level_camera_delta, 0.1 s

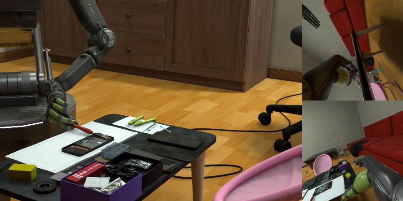R -563 277 1195, 85 50 16, 31 -22 -92, 96, tips 15 -12 123, 21 106 124, 4 106 125, -13 107 122, -28 104 102. L -236 501 1418, 79 27 -55, 51 21 84, 0, tips 14 -41 124, 26 -57 127, 6 -50 124, -11 -43 56, -22 -42 51. Camera 796, 1 28 96, 100 -2 0

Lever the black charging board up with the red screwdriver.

R500500500 L501500502500500500503t500504500i500496500m500496501r500500500l500500500
